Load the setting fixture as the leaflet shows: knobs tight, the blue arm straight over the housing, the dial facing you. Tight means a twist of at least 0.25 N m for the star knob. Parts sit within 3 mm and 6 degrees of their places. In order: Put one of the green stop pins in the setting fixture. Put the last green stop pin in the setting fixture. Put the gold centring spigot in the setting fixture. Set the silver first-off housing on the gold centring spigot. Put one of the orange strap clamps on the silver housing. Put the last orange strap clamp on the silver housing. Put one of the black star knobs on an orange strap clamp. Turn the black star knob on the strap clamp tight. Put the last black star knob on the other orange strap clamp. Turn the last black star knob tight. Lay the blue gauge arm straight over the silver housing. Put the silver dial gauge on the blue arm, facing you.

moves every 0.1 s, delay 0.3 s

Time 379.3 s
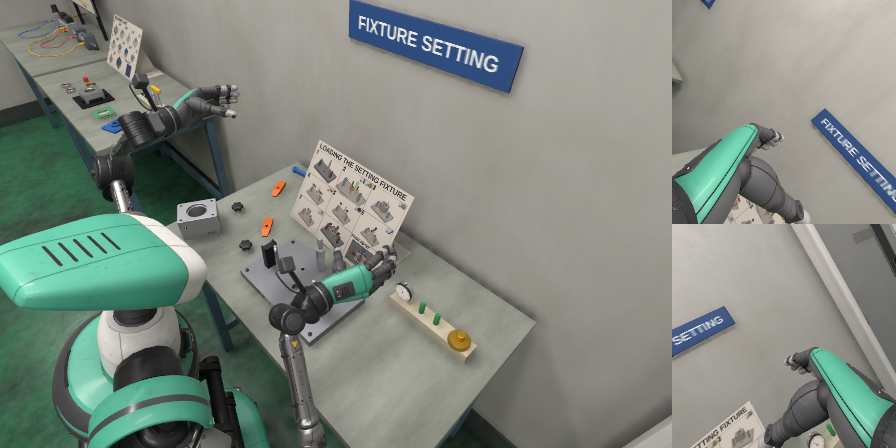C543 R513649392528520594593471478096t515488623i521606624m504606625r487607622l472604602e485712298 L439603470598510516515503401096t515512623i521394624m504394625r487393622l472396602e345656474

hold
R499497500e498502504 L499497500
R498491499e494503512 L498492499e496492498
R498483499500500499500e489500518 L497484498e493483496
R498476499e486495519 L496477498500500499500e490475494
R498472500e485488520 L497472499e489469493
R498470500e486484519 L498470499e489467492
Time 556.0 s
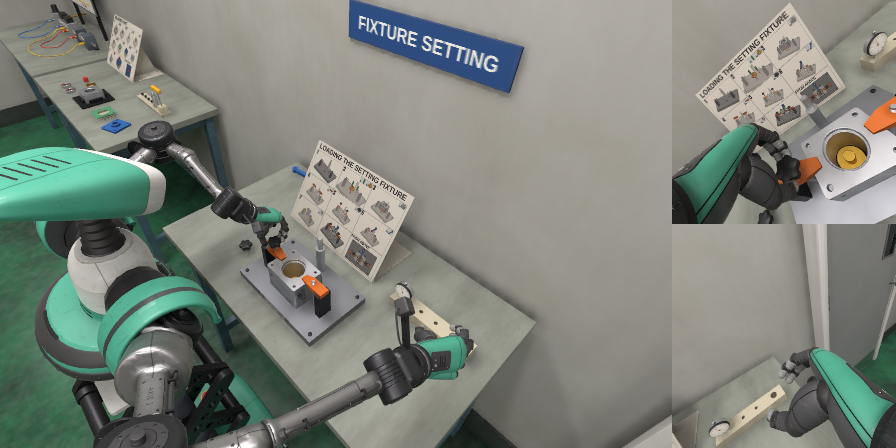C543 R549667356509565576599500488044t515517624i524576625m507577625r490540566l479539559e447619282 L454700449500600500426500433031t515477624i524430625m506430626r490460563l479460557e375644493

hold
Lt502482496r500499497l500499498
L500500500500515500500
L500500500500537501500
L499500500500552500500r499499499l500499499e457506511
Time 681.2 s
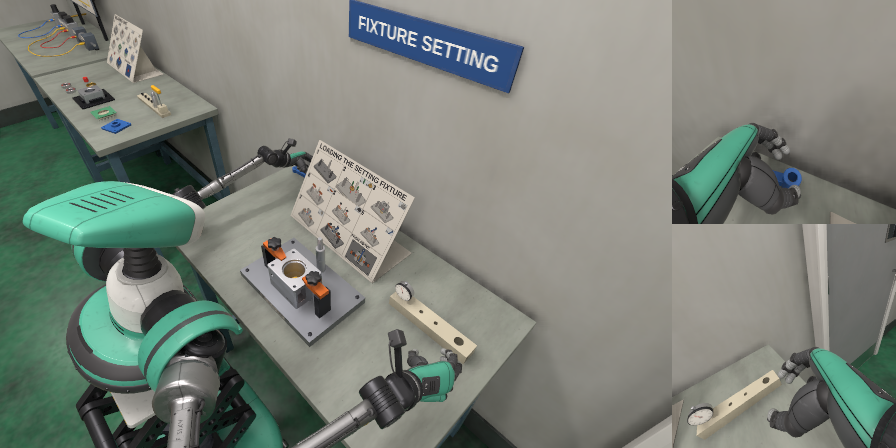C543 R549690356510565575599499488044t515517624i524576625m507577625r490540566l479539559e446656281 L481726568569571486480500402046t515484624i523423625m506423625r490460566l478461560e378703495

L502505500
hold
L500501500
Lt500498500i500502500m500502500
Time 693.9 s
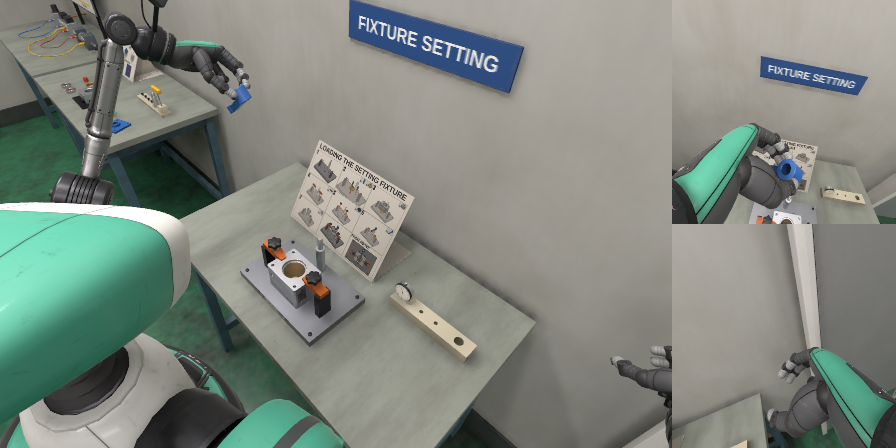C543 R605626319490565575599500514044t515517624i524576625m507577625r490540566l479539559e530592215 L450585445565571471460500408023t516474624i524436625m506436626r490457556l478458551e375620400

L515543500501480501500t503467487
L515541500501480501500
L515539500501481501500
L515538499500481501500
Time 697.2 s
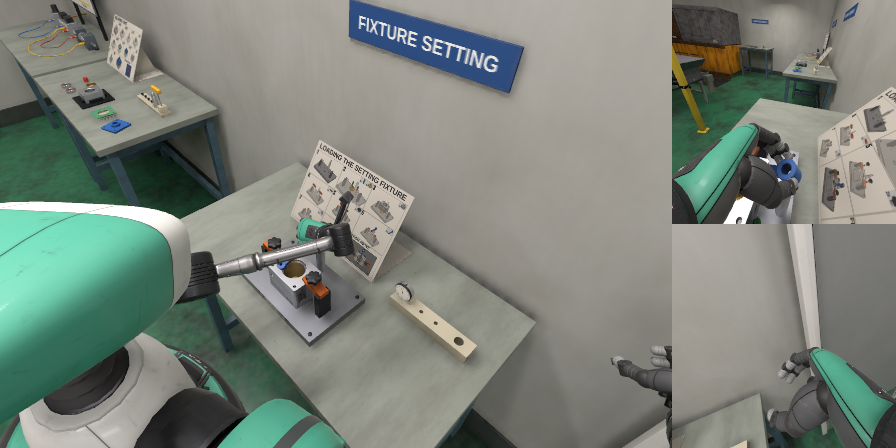C543 R605626319490565575599500514044t515517624i524576625m507577625r490540566l479539559e530592215 L487690449517575564595505470023t515474624i524436625m506435626r490457556l478458551e426653378

L501499501489499503500
L502499501490499503500e512482504
L501499501490499503500
L500499501489499502500e512479505
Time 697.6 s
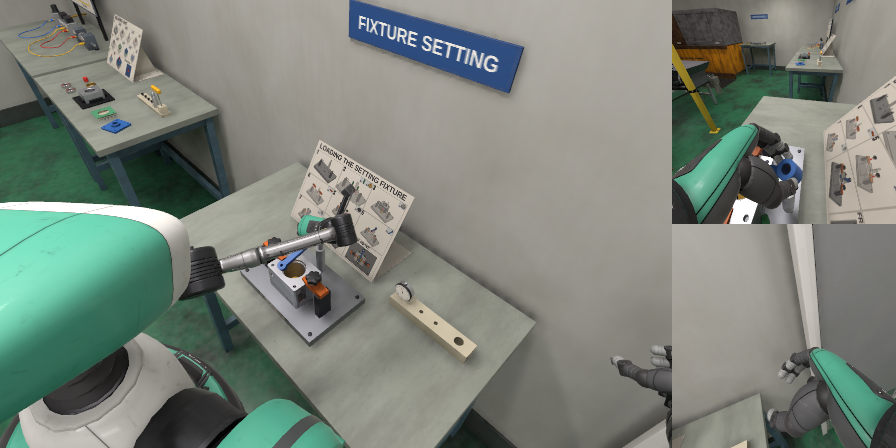C543 R605626319490565575599500514044t515517624i524576625m507577625r490540566l479539559e530592215 L487690449514583554595503470023t516474624i524436625m506435626r490457556l478458551e430649378

L501499501489499502500
L501498502489499503500
L502499502489499503500
L501498501492499502500e532459484
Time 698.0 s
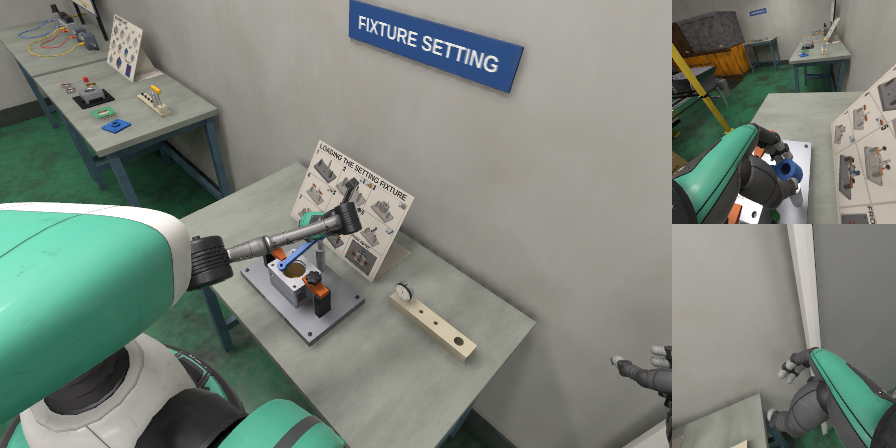C543 R605626319490565575599500514044t515517624i524576625m507577625r490540566l479539559e530592215 L488690449510591541596503471023t516474624i524436625m506435626r490457556l478458551e435642379

L499498499496500501500e522473487
Le509490494
L498498500
hold
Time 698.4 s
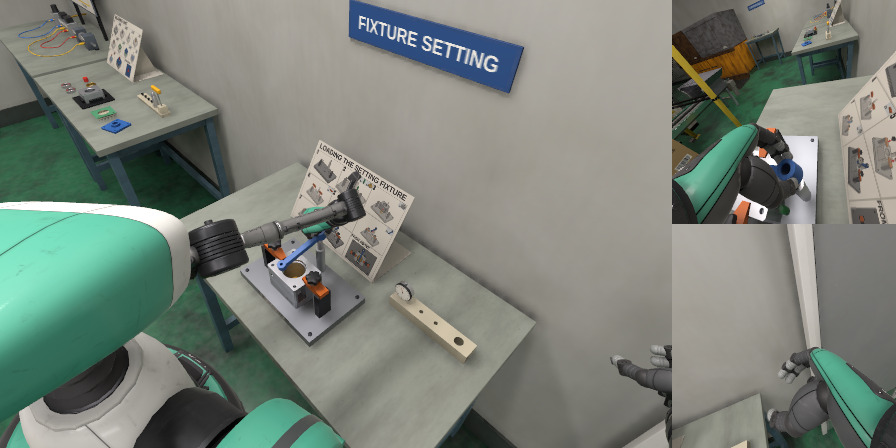C543 R605626319490565575599500514044t515517624i524576625m507577625r490540566l479539559e530592215 L488690450506596529596502472023t516474624i524436625m506435626r490457556l478458551e446628375

hold
hold
Le494505505
L499499499499500501500
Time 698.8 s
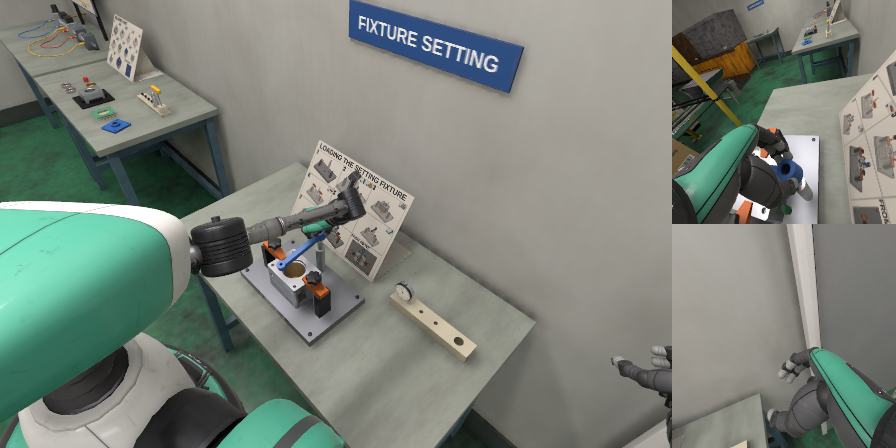C543 R605626319490565575599500514044t515517624i524576625m507577625r490540566l479539559e530591215 L488690449506596528596502472023t516474624i524436625m506435626r490457556l478458551e448625373

L497502499
L498506499
L499506499
hold
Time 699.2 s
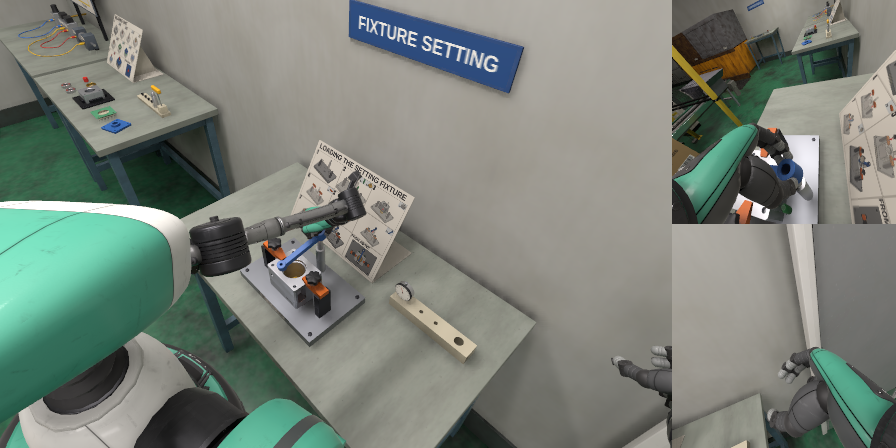C543 R606626319490565575599500514044t515517624i524576625m507577625r490540566l479539559e530591215 L488690449506596527596502472023t516474624i524436625m506435626r490457556l478458551e447626375

hold
hold
hold
Le496502503
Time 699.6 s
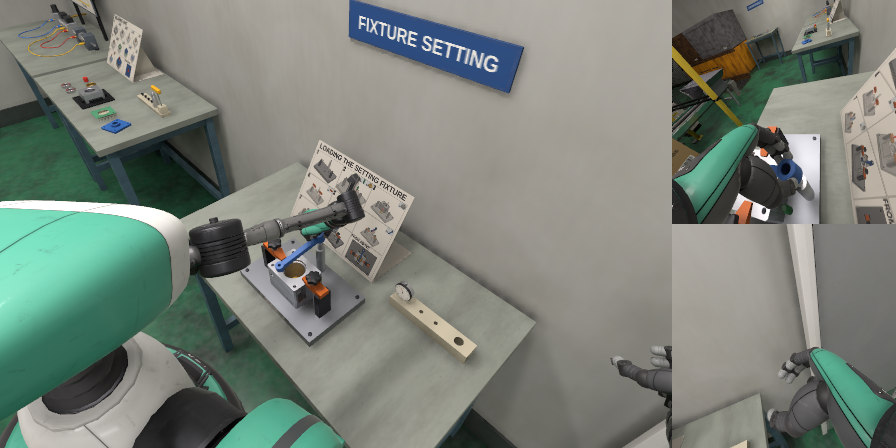C543 R605626319490565575599500514044t515517624i524576625m507577625r490540566l479539559e530591215 L487692449506596527596502471023t515474624i524436625m506435626r490457556l478458551e447627374

L499499500
hold
hold
L499499500
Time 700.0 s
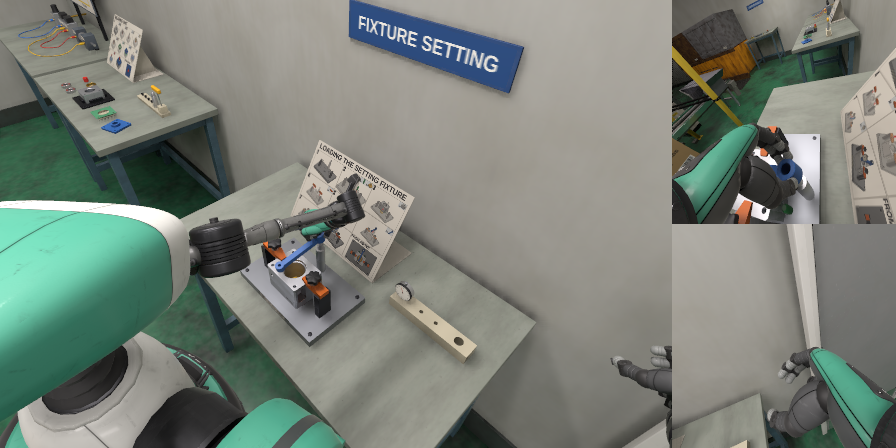C543 R605626319490565575599500514044t515517624i524576625m507577625r490540566l479539559e530591215 L488692449506596527596502471023t515474624i524436625m506435626r490457556l478458551e446627375

hold
hold
hold
L499500500499500501500e504496496
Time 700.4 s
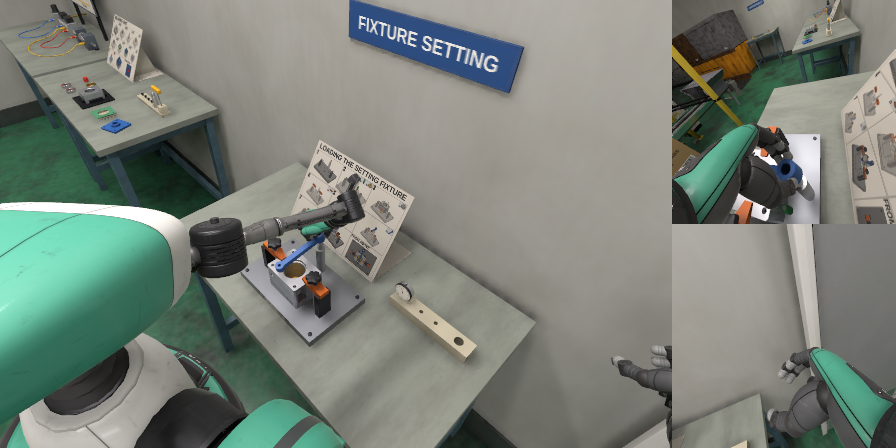C543 R605626319490565575599500514044t515517624i524576625m507577625r490540566l479539559e530592215 L487692449505596527596503472023t515474624i524436625m506435626r490457556l478458551e445628376

Le509494490
L499499500
hold
hold
